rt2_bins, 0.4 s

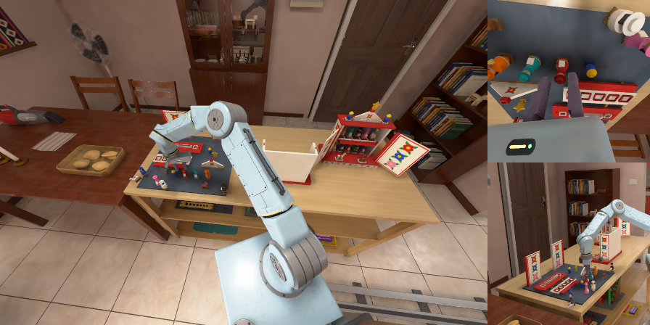R 587 301 94, -6 1 -100, 13 99 0, 29. Base. Head -19 49. Camera 14 159 711, 62 -21 -76, -32 -95 0

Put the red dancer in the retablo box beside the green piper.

0 131 124 127 123 92 130 152 128 128 128 128 128
